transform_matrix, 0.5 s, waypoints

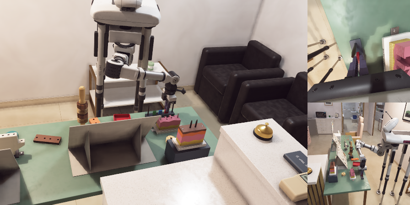R 495 281 51, 0 0 -100, 97 26 0, 7. Base. Camera 1952 -63 1061, -82 14 -55, 9 99 12
matrix: -0.262 0.965 0.000 0.495 0.965 0.262 -0.001 0.281 -0.001 0.000 -1.000 0.051; gripper: 0.007
base: 0.000 0.000 0.000

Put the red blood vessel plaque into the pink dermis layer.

matrix: -0.262 0.965 0.001 0.535 0.965 0.262 0.000 0.267 0.000 0.001 -1.000 0.108; gripper: 0.000
